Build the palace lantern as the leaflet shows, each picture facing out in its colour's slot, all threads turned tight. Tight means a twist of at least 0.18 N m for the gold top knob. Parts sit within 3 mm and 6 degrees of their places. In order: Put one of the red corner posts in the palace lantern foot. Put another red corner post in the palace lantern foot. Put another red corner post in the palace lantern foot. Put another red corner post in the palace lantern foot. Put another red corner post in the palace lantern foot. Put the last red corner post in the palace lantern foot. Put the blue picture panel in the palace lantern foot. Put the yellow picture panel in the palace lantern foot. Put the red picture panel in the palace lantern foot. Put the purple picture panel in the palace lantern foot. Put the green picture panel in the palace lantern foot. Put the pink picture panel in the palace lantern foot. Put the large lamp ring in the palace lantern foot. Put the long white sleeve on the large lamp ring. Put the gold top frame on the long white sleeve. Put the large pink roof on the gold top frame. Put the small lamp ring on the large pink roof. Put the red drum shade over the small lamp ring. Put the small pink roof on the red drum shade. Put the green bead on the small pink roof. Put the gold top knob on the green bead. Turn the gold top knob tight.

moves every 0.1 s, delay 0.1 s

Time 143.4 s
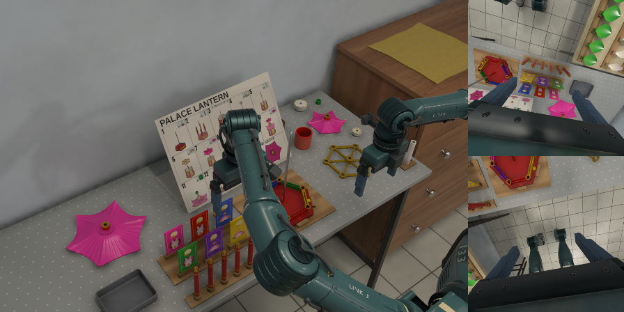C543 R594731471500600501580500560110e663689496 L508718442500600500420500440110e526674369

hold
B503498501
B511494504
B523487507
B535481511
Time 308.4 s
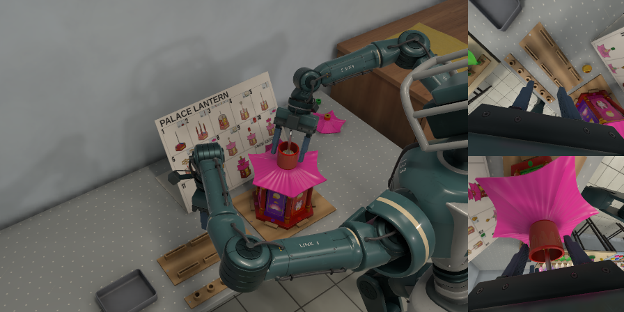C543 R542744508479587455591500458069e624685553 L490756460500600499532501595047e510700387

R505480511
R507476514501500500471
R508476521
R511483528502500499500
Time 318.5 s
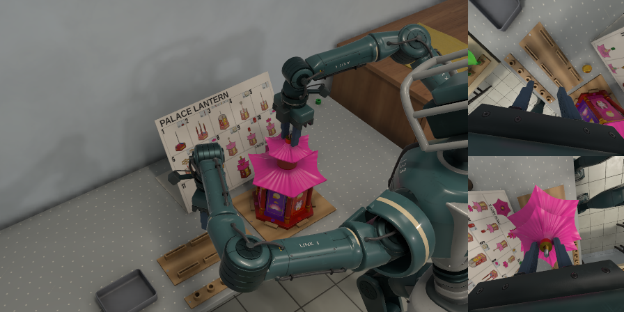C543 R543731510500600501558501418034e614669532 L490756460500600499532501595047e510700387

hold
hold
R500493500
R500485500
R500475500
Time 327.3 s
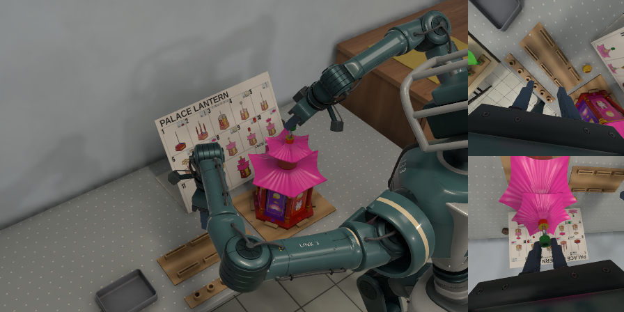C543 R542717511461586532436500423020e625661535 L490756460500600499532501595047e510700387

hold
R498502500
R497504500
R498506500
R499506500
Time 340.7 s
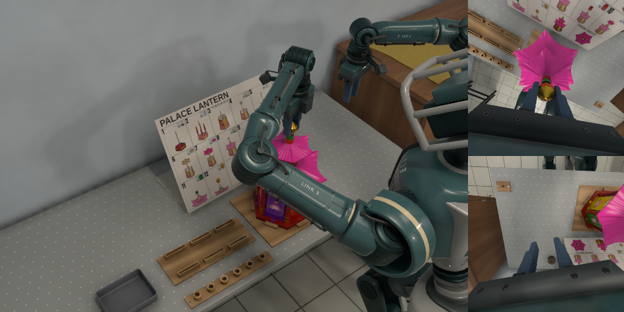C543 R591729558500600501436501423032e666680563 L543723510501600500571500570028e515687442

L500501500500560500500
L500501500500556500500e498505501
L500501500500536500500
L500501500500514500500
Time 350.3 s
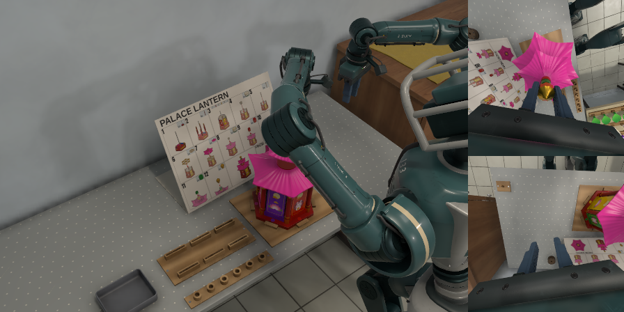C543 R591729558500600501436501423032e666680563 L543724510499600501506501400028e531660435

L500500500500559500500
L500500500500562500500e488515502
L500500500500561500500
L500500500500562500500e489514502
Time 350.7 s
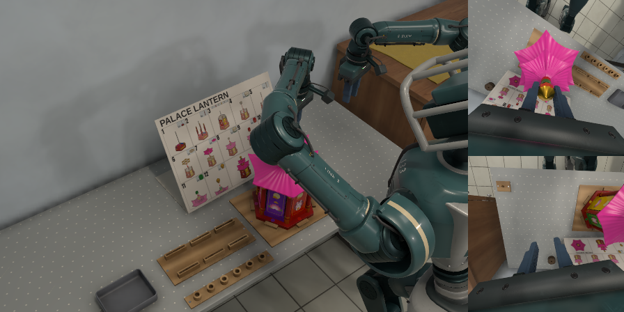C543 R591729558500600501436501423032e666680563 L543724510500600501429501429028e525666436

L500500500500562500500
L500500500500562500500e491514503
L500500500500562500500
L500500500501562500500e494512503
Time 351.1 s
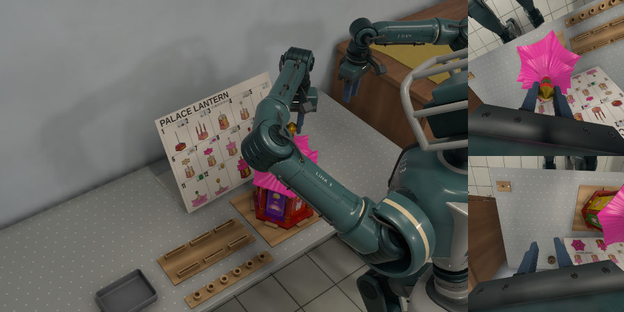C543 R591729558500600501436501423032e666680563 L543724510501600501401501511028e521672437

L500500500501561500500
L500500500501562500500
L500500500501562500500e495511503
L500500500501562500500
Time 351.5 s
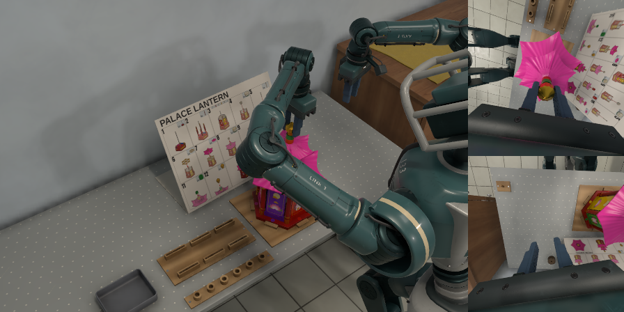C543 R591729558500600501436501423032e666680563 L543724510501600500446501584028e518678439

L500500500501561500500
L500500500501561500500e496511503
L500500500501562500500
L500500500501562500500e497509502
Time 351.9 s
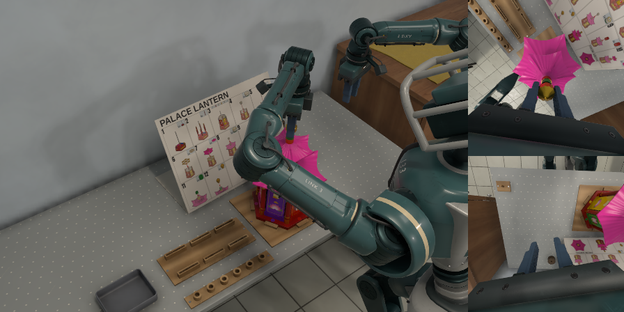C543 R591729558500600501436501423032e666680563 L543724510501600499531500595028e517682441

L500500500501562500500
L500500500501562500500e497509502
L500500501501562500500
L500500501501558499500e498508502
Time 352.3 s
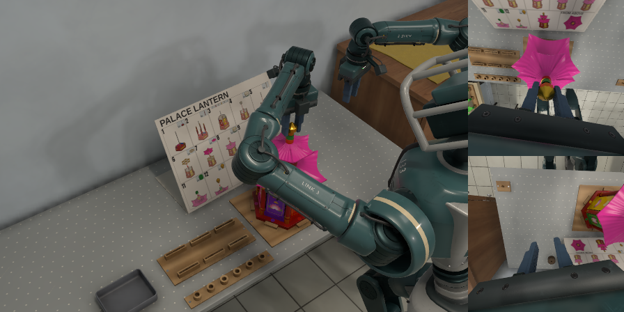C543 R591729558500600501436501423032e666680563 L543724510500600499594500535028e516686442

L500500501501537499500
hold
hold
hold
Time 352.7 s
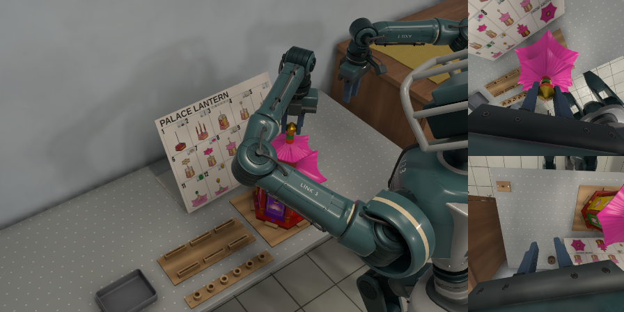C543 R591729558500600501436501423032e666680563 L543724510500600500600500492028e515689443

L500500500501500499512
hold
hold
L500500500500500500500
L500500500500487500500
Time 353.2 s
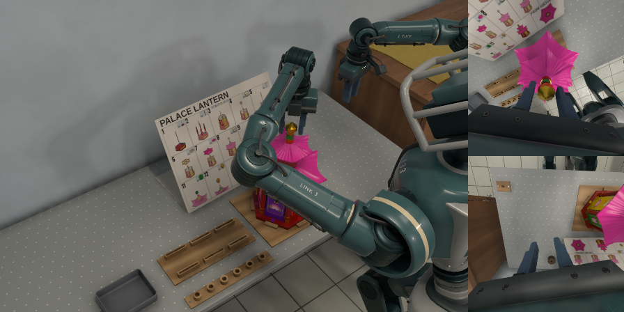C543 R591729558500600501436501423032e666680563 L543724510500600500600500492040e515689442

L500500500500464500500
L500500500500447500500e502491497
L500500500500442500500
L500500500500440500500
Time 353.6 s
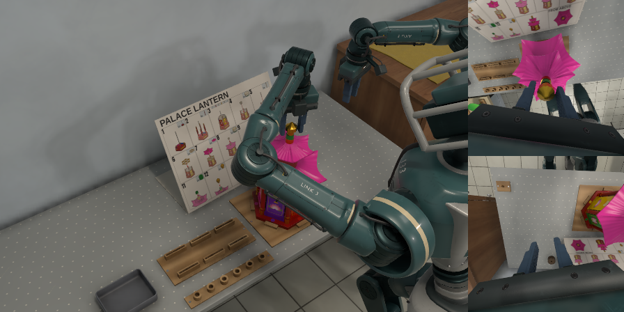C543 R591729558500600501436501423032e666680563 L543724510500600500594500535040e515687442

L500500500500440499500e502490495
L500500500500441499500
L500499500500440500500
L500500500499441500500e504489497
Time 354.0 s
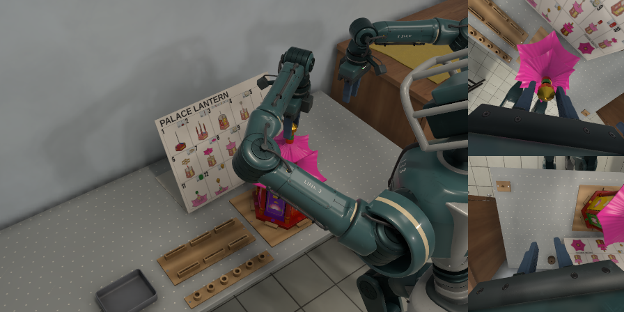C543 R591729558500600501436501423032e665680563 L543724510501600500535499594040e516683440

L500500500500440500500
L500500500500440500500e505487495
L500500500500440499500
L500500500500441499500e506487496
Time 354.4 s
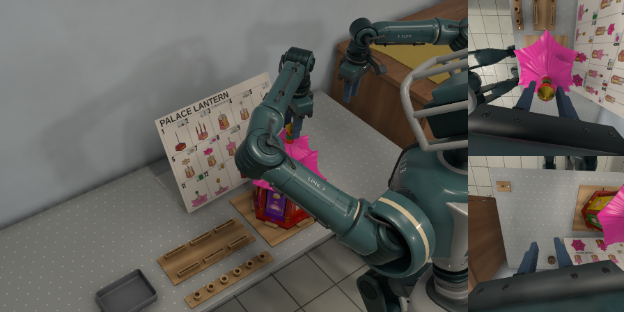C543 R591729558500600501436501423032e666680563 L543724510501600500451500587040e518678439

L500500500500441500500
L500499500500440500500
L500500500500440500500e507487497
L500500500500440500500
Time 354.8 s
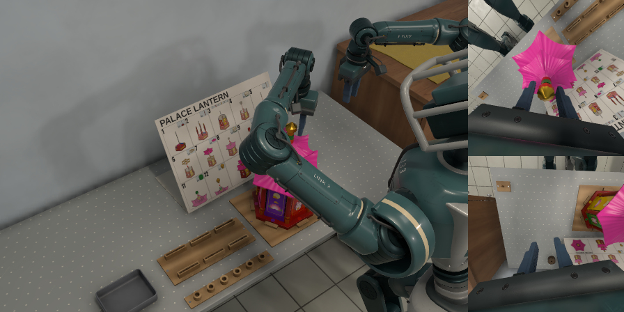C543 R591729558500600501436501423032e666680563 L543724510501600501402500520040e520674437

L500500500500440500500e509485497
L500500500500441499500
L500500501500441499500e511485498
L500500500500440500500
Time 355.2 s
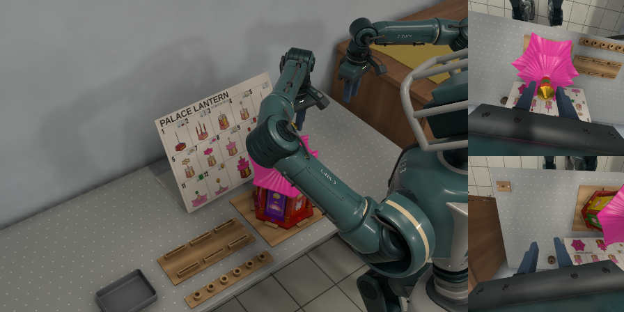C543 R591729558500600501436501423032e665680563 L543724510500600501421501438040e524668436

L500499500500440500500e513484498
L500499500500453500460
L500500500500476500500
hold
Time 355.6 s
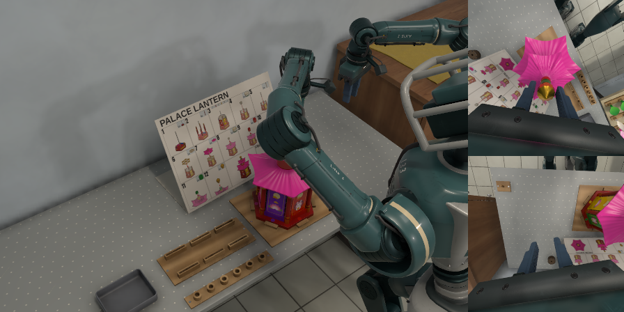C543 R591729558500600501436501423032e666680563 L543724510499600501490501401040e529662436

hold
L500500500
hold
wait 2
L500500500500522500500
